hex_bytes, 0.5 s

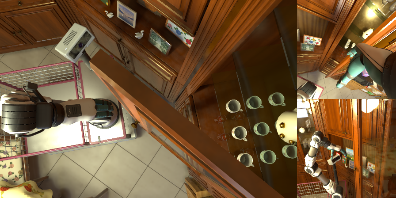R -188 779 90, 7 100 1, 98 -7 19, 96, tips 15 -12 123, 21 106 124, 4 106 125, -13 107 122. Camera 2323, -1 99 16, 100 1 0

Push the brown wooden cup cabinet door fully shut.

5B891A8023E8879644000800800800800800800800800800800800800
